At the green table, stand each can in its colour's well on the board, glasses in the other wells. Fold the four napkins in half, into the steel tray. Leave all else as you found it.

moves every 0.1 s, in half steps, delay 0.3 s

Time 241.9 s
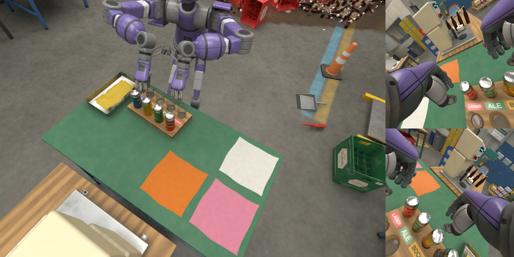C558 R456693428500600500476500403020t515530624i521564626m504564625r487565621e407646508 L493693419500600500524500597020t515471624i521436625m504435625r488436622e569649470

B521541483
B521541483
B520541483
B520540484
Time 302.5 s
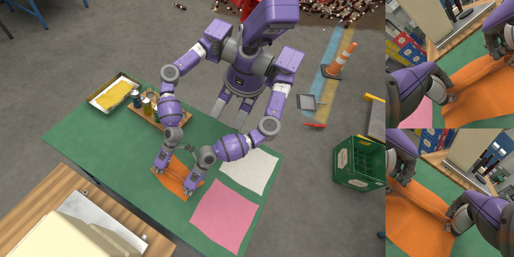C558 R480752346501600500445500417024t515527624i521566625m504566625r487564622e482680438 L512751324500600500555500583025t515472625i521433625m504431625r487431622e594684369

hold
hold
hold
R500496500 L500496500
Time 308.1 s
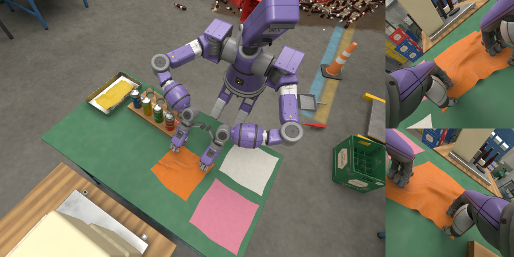C558 R500753378503600504442505418030t515524624i521570625m504569625r488570622e470679455 L533753357503600504557495582028t515475625i521433625m504431625r487430622e619686365

Ri500497500 L506502508
R500502503 Li500499501
Ri500496500 Li500498501
hold
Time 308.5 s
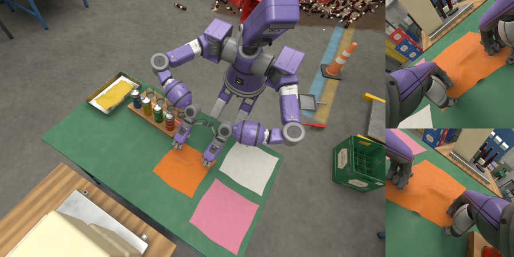C558 R503753382503600504442505418031t515524624i521571626m504569625r488570622e469680457 L536753362503600504557495582028t515475625i521433624m504431625r487430622e622687365

Ri500496499 Lm499501500
R500502500t500498500i500499499m500503500r500503500 L500502500500500500500t500502500i500496500m499499500r500498499
R500492500499498501500t500492500i500506499m500509500r500508500 L499492499499498501500t500508500i500489500m499492500r500492499
R499480496497496503500t500491500i500509500m500509501r500509500 L497480494496496501500t500509500i500486500m500489500r500491500
R490474482497494503500i500508500m500507500 L489474483496496501500i500491500m500492500
R480476469t500497500 L480476472497496503500i500498500m501498500
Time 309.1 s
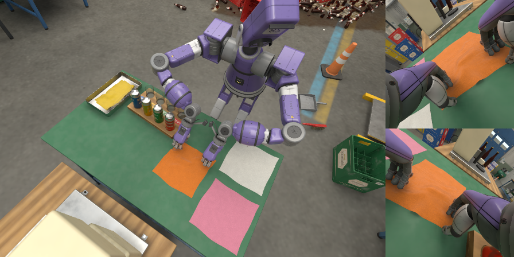C558 R503753383503600504443505418031t515523624i521569625m504570625r488571622e469680457 L536753363503600504557495582031t515476625i521431625m504430625r487429622e622687365

R474488460499498501500m500501500 L474486460i500502500
R473496453497498503500 L472496455499498501500e476490499
R472500455 L470500456499498501500
R472500455 L472500455496498501500
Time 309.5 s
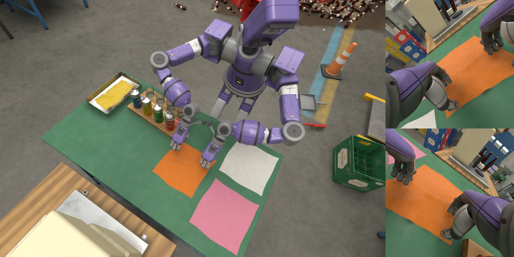C558 R500748378502600502445503416048t515515624i521578625m504578625r488579622e469677457 L533748358501600502555498584049t515484625i521420625m504421625r487421622e621686365

R473502456497498500500 L472502458
R474506458496498501500 L473504459
R480514466 L477512466499500501500
R486520477 L484520476
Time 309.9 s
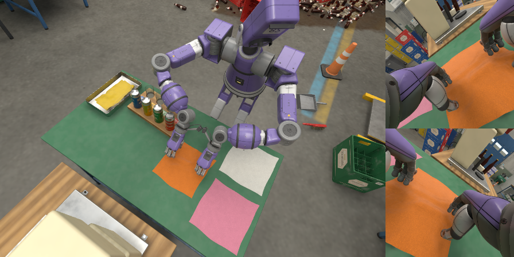C558 R493748368501600502446502416048t515515624i521578625m504578625r488579622e471677452 L527749348501600500554499584048t515485625i521422625m504422625r487421622e615685365

R493522487 L493522487
R496518496 L499518496
R500510500 L500510500
hold
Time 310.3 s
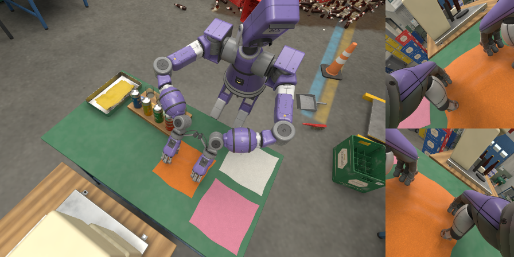C558 R489751361500600500447500416048t515515624i521578625m504578625r488579622e474679449 L522751342500600500554500584048t515485625i521422625m504422625r487421622e610686366

L500500500
hold
R500502500
R500504500 L500504500
R500504500 L500506500
R500506500 L500506500
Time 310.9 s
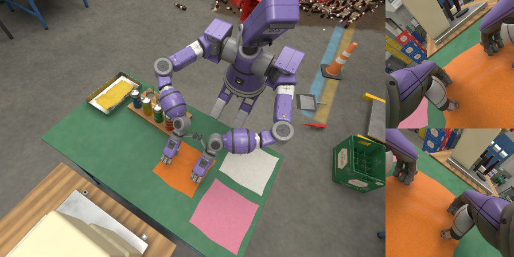C558 R489753361500600500447500415048t515515624i521578625m504578625r488579622e474680448 L522753341500600500554500584048t515485625i521422625m504422625r487421622e610687366

L500508500
Lt501500500
R500508500
hold
Rt500501500
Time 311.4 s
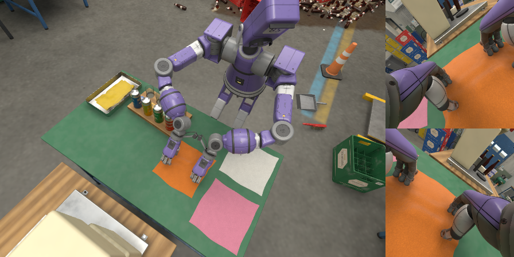C558 R489753361500600500447500416048t515515624i521578625m504578625r488579622e474680448 L522754341500600500554500584048t514485625i521422625m504422625r487421622e609688366

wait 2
Lt502490500i500505500m500506500r500507500
hold
Li500505500r500507500
Li500505500m500506500r500505500
Li500505500
hold
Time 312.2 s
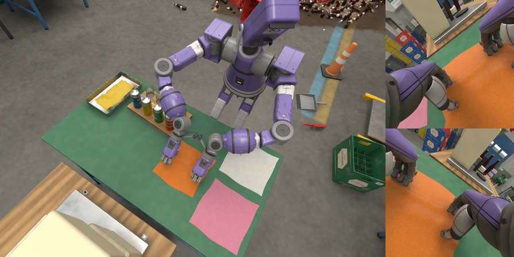C558 R489754361500600500446500416048t515515624i521578625m504578625r488579622e474680448 L522754342500600500554500584042t514483625i521426625m504426625r487427622e609688366

Rt501501500
hold
hold
Rt502510500i500495500m500494500r500493500
hold
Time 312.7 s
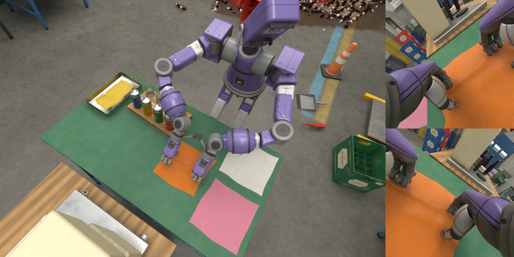C558 R489754361500600500447500416048t515515624i521578625m504579625r488579622e474680448 L522754342500600500554500584037t514483625i521431625m504431625r487431622e609688366

Rr500493500
Ri500495500m500494500r500495500
Ri500495500m500495500
hold
hold
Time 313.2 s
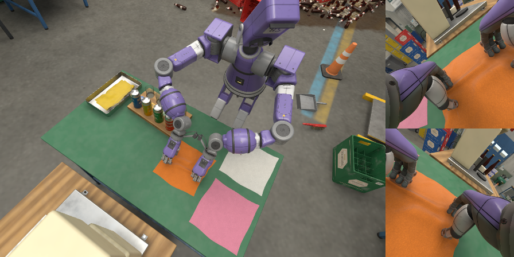C558 R490753362500600500447500415041t515517625i521573625m504573625r488572622e474680448 L522754342500600500554500584037t514482625i521431625m504431625r487431622e609688366

hold
hold
hold
hold
R497506497t500502499i500496500m500495500r500494500 Lt501497499i500505500m500505500r500506500
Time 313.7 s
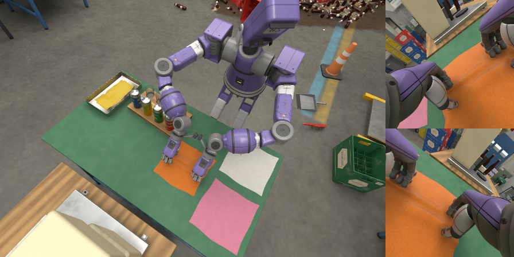C558 R490753361500600500447500415036t515518625i521568625m504569625r488569622e474680448 L522754342500600500554500584037t514483625i521431625m504431625r487431622e609688366

L500506497
R499504499m500495500r500494500 L500504497i500505500m500505500r500506500
Rt500501500i500496500m500495500r500494500 Li500505500m500506500r500506500
R500504503t500501500i500496500m500495500r500494500 L501504501i500505500m500506500r500506500
Ri500496500m500494499r500494500 Li500506500m500506500r500506500
Ri500496500m500494499r500494499 Li500506499m500506499r500506500
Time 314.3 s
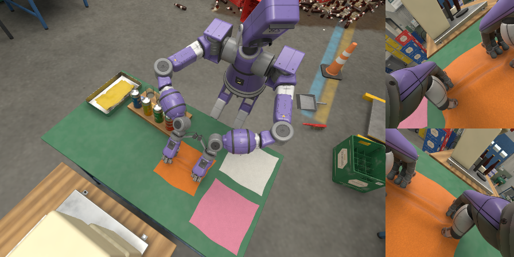C558 R489753361500600500447500415031t515519624i521565625m504566626r488563622e474680448 L522754341500600500554500584030t515480624i521435626m504435626r487437622e609688366

Ri500496500m500494499r500494499 L501506501i500507499m500506499r500506500
Ri500496500m500495500r500494500 Li500507500m500506500r500506499
Ri500495500m500496500r500495500 Lm500505500r500506499
Ri500494499m500496500r500495500 Li500505500m500504500r500505500
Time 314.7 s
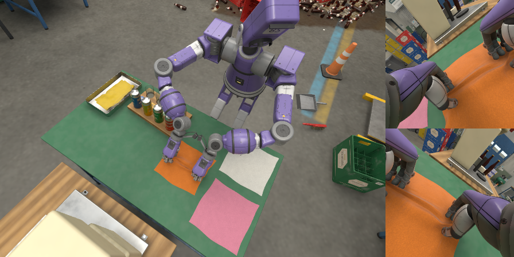C558 R489754361500600500447499415025t515520624i521560625m504560625r488555622e474680448 L522754341500600499554501584023t515479624i521441625m504442625r487445622e610688366

Ri500494500m500496500r500495500 Li500507499m500505500
Ri500494499m500496500 Li500507499m500505500
Ri500494499m500496500 Lt500496500m500503500
Ri500494499m500496500 Lt500487499i499504499m500502499
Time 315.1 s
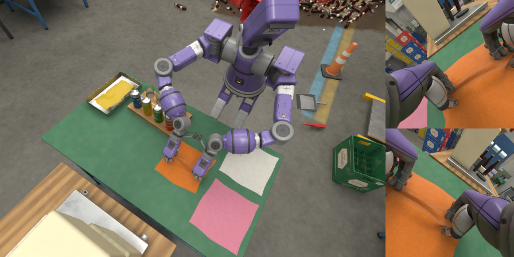C558 R489753361500600500447499415020t515520624i521555625m504554625r487550622e474680448 L522754341500600499554501584017t515479624i521446626m504448625r487452622e610688366

Rm500496500 Lt501479496i499508497m500504497
Rt500505500i500499500m500501500 Lt502475494i499512495m500507497
Rt501513498i499496498m500498499 Lt502480494i499511495m500507497
Rt501522496i498492497m501495498 Lm501507498
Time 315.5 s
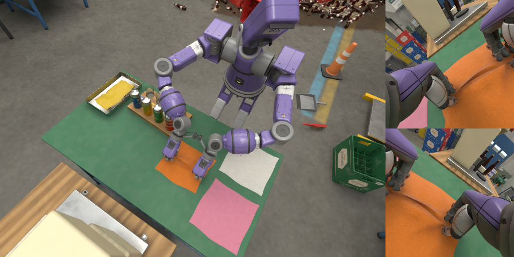C558 R489754361500600500447500415014t515521624i522550625m504549625r487547622e474680448 L522754341500600499554501584005t515472624i521453624m504451625r487453622e609688366

Rt502526493i499490495m501493497 Lt501483494
Rt502520494i499492496m501493497 Lt502483494
Rt501519494m500493497 Lt502483494
Ri496493496 L500506503t502483494i498512494
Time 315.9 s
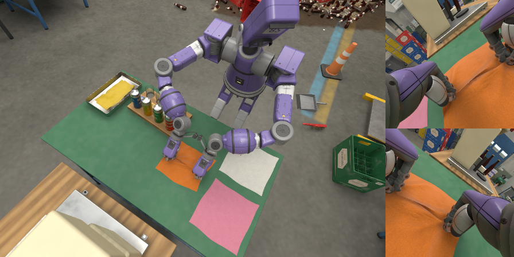C558 R489754361500600500447500415000t516531623i520544623m504547624r487547622e474680448 L522753341500600499554501584000t515465623i521453624m504455624r487453622e609688366

Rt501519494 L500506503
Ri496492496
Li496512494
Rt501518494i498490495
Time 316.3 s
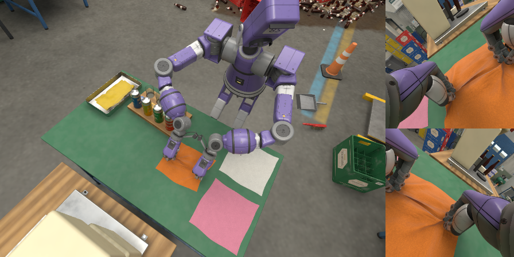C558 R489754361500600500447500415000t516534623i523544623m504547625r487547622e474680448 L522753341500600499554501584000t516464623i523453625m505455625r487453622e610688366

Ri498489495
Li499514494
hold
Rt502519493
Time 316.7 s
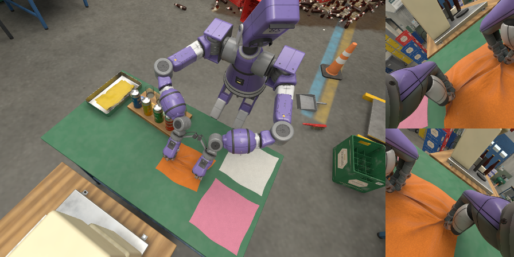C558 R489754361500600500447500415000t515534623i518546624m504546625r487547622e474680448 L522753341500600499554501584000t515463622i520451625m505455625r487453622e609688366

hold
hold
L503506500
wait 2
Lt501483494
hold
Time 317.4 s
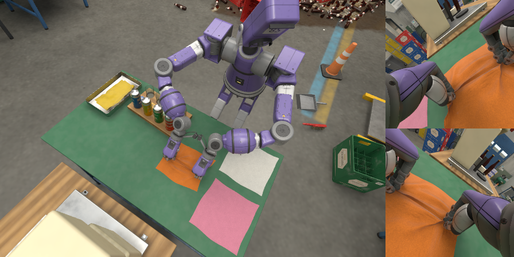C558 R489754361500600500447500415000t516534623i522544624m504546625r487547622e474680448 L522753342500600500554501584000t516464623i517451625m505456625r487453622e609688366

hold
R500500500 L503502500
R500498500 L503500500
R500494500 L503498500
R500490500 L501494499
R499490499 L501490499
R499488499 L500488500
R500486500 L500488500
R500486500 L500488500
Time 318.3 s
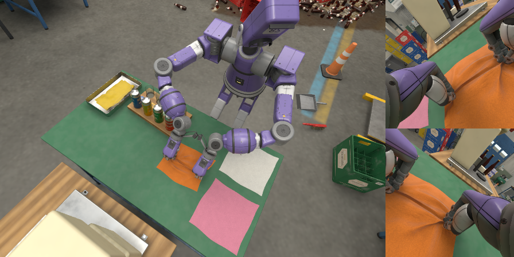C558 R489753361500600500447500415000t516534623i523544624m504544624r487547622e474680448 L522753342500600500554500584000t516464623i517451625m505456625r487453622e610687366

R500486500 L500486500
R500488500 L500488500
R500490500 L500490500
R500492500 L500492500
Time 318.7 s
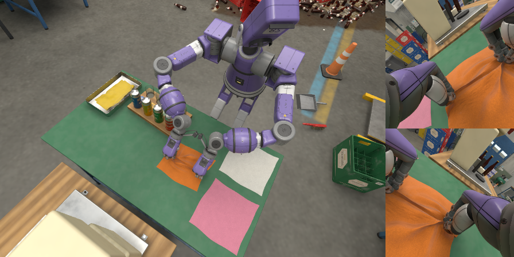C558 R489750361500600500447500415000t516534623i523544624m504544624r487547622e473678449 L522750341500600500554500584000t516464623i517451625m505456625r487453622e610686365

hold
hold
hold
R500496500 L500494500
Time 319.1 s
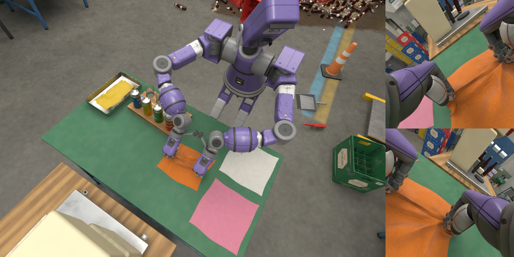C558 R489747361500600500447500415000t516534623i523544624m504544624r487547622e473677449 L522748341500600500554500584000t516464623i517451625m505456625r487453622e610685365

R500488500 L500488500
R499480501 L500480500
R500474503 L501474501
R501472501 L501472501
R500470500 L501472501
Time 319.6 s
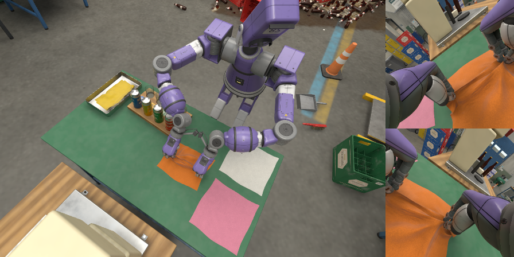C558 R489746361500600500447500415000t516534623i523544624m504544624r487547622e473677449 L522746341500600500554500584000t516464623i517451625m505456625r487453622e611685365

R500472500 L500470500
R500474500 L500472500
R499480501 L500480500e501484496
R499488501 L500488500
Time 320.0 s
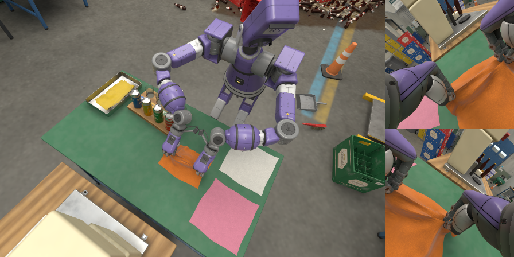C558 R489740361500600500446500416000t516534623i523544624m504544624r487547622e472673450 L523740342500600500554500584000t516464623i517451625m505456625r487453622e611682364

R500494500 L500494500
hold
hold
hold
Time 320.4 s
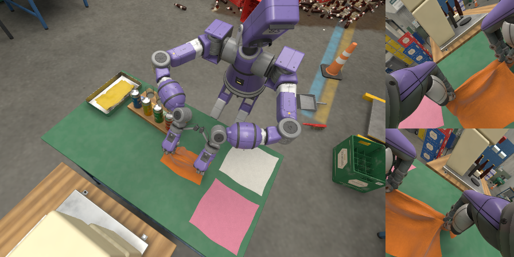C558 R489736362500600500447500415000t516534623i523544624m504544624r487547622e471672451 L523736342500600500554500584000t516464623i517451625m505456625r487453622e612679364

hold
R500492500 L500490500
R500482500 L499480501
R499470501 L499470501499498501500
R499466501500498500500 L500466503
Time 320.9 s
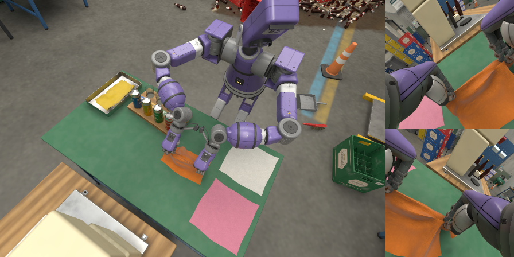C558 R489735362500600500447500415000t516534623i523544624m504544624r487547622e471671450 L523735342500600500554500584000t516464623i517451625m505456625r487453622e612679364

R499456501 L501458501
R499448501 L500450503
R500448503500498500500 L499446504501498499500
R499446504 L500446506e496468499
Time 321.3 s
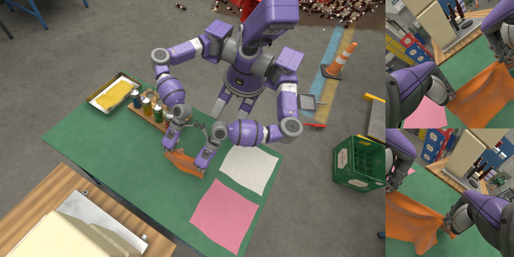C558 R489729362500600500447500415000t516534623i523544624m504544624r487547622e471669451 L522728342499600499553501585000t516464623i517451625m505456625r487453622e612677363

R497446506 L500446508500498500500e499466499
R497448508500498500500 L500448511
R497452508501494501500 L501452516500494500500
R496454510501492501500 L500454520500492500500
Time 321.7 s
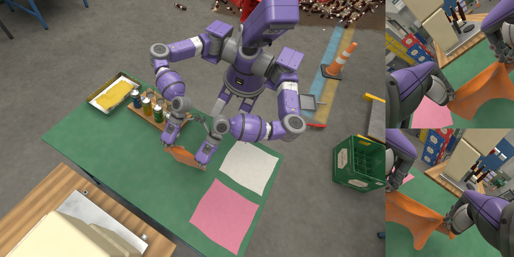C558 R489717362500600499448499415000t516534623i523544624m504544624r487547622e470663453 L522717343500600500552501585000t516464623i517451625m505456625r487453622e612671363

R494456509500490500500 L500456523500490500500
R494460509501486499500e494476520 L502460527501486499500
R496460510501486499500 L503460528500486500500
R496462513500486500500 L503462528500486500500
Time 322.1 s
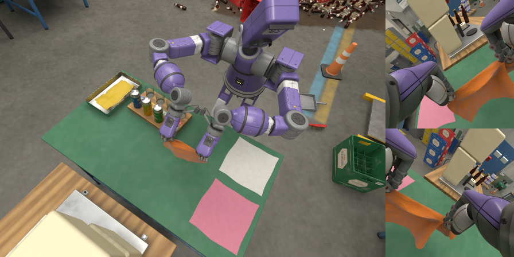C558 R488706365499600500452499412000t516534623i523544624m504544624r487547622e469658455 L523706347499600499548501588000t516464623i517451625m505456625r487453622e611665363

R494464514500486500500 L502464530501486499500
R494462514500486500500 L499462533500486500500
R494462514500486500500 L500464534499486499500
R496462516500486500500 L500462534500486500500e480468509
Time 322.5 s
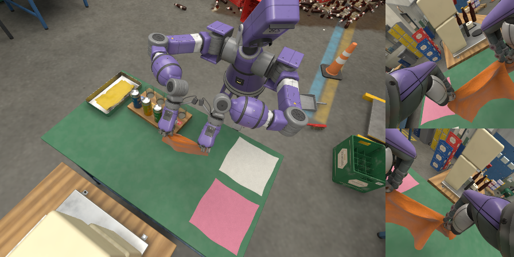C558 R487698367499600500462500407000t515535623i523544624m504544624r487547622e468654459 L523698353499600499538501592000t516464623i517451625m505456625r487453622e608661364

R496464516500486500500 L502462533500486500500
R494464514500486500500 L502464533501488499500e483462511
R496462513500488500500 L499464533501488499500e482450516
R497464514501488499500e497494506 L499464533500486500500e482448518
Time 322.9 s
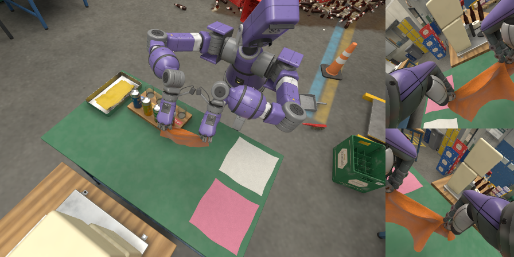C558 R486690370499600500472500404000t515535623i522544624m504544624r487547622e467652464 L523689360499600499528501596000t516464623i517451625m505456625r487453622e604655365

R497468514500488500500e497492511 L500468528500488500500e486450520
R497476511500490500500e499488513 L499474524500490500500e490456518
R499484507500494500500 L500482517501492499500e494468514
R499486504500496500500 L500486511e497474511
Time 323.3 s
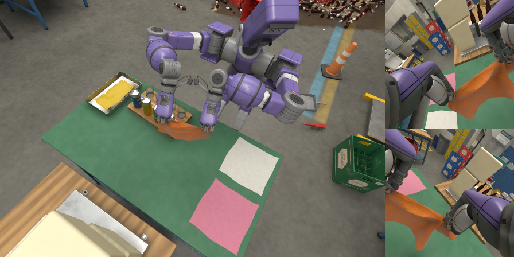C558 R485681373500600500482500402000t515535623i522544624m504544624r487547622e466650467 L523681367500600499519501598000t516464623i517451625m505456625r487453622e600646368

R499492501 L499494504500498500500
L500500500
hold
hold
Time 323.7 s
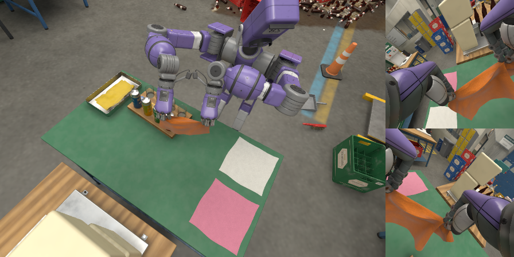C558 R485678375499600500486500401000t515535623i522544623m504544624r487547622e466648469 L523678371500600499514501599000t516464623i517451625m505456625r487453622e598638372

hold
hold
hold
hold
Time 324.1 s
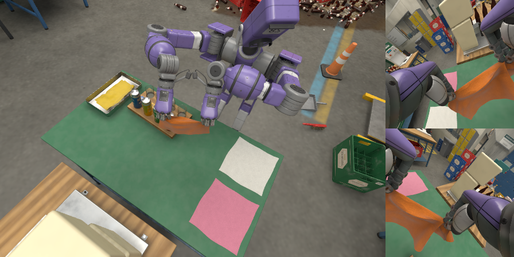C558 R485678375499600500486500401000t515535623i522544623m504544624r487547622e466648469 L523678370500600499514501599000t516464623i517451625m505456625r487453622e598637372

hold
hold
hold
hold
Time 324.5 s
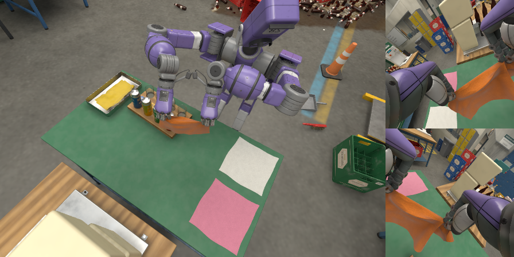C558 R485678375499600500486500401000t515535623i522544623m504544624r487547622e466648469 L523678370500600499514501599000t516464623i517451625m505456625r487453622e598637372

hold
hold
hold
hold
hold
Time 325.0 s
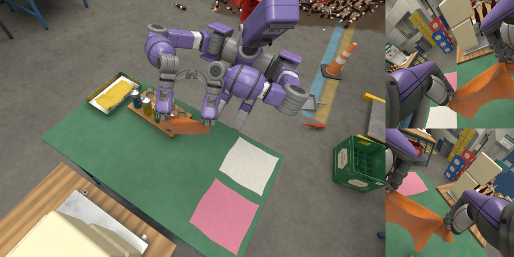C558 R485678375499600500486500401000t515535623i522544623m504544624r487547622e466648469 L523678370500600499514501599000t516464623i517451625m505456625r487453622e598637372

B499498501
B498496502
B497494502
B496492503
B495490504
B495488505
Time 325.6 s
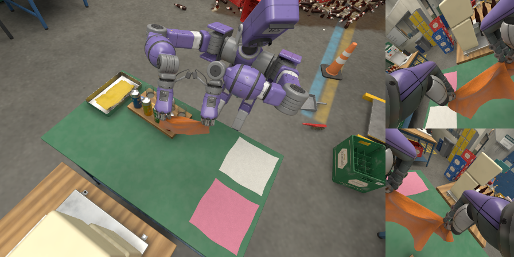C558 R484678375499600500487500401000t515535623i522544623m504544624r487547622e466648469 L523678371500600499513501599000t516464623i517451625m505456625r487453622e598637373

B494486505
B492483506
R499500501499498499500 B491481507
B491480508
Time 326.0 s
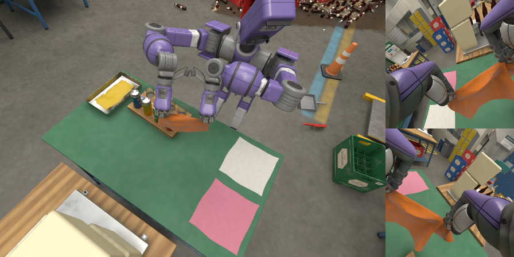C558 R483678378499600500488500401000t515535623i522544623m504544624r487547622e463648471 L522678375500600499512501599000t516464623i517451625m505456625r487453622e597637377

R500500500500500500500 B490479509
B489476510
B488474510
B488473510
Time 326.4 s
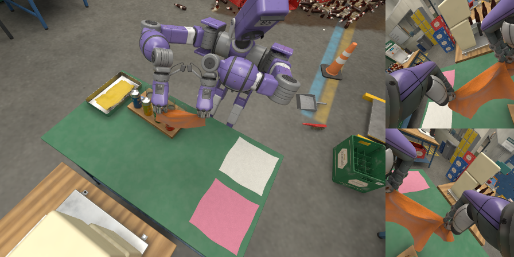C558 R480678384500600499491499400000t515535623i522544623m504544624r487547622e458648476 L519678381500600499510501600000t516464623i517451625m505456625r487453622e594637384

B487472511
R500500500 B486470512
B485468513
B485467513
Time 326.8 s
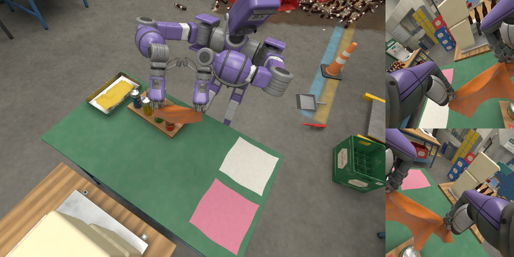C558 R476678391500600500494500400000t515535623i522544623m504544624r487547622e452648482 L515678389500600499507501600000t516464623i517451625m505456625r487453622e590637394

B485466513
B484465514
B484464515
B483463515
